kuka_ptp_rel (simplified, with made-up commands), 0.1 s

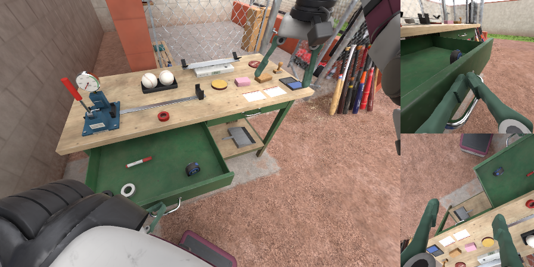R joints 115 7 6 -157 116 -160, 527 5 519, 0 0 -100, 0 100 0, 100. L joints -52 2 86 -38 53 -136, 182 234 89, 94 -28 -17, -24 -93 27, 0. Torso joints 811. Camera 119 34 708, 58 29 -76, 45 -89 0

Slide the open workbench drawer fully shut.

L: PTP_REL {A1 0.95, A2 0.80, A3 -0.13, A4 0.56, A5 -0.74, A6 0.43}
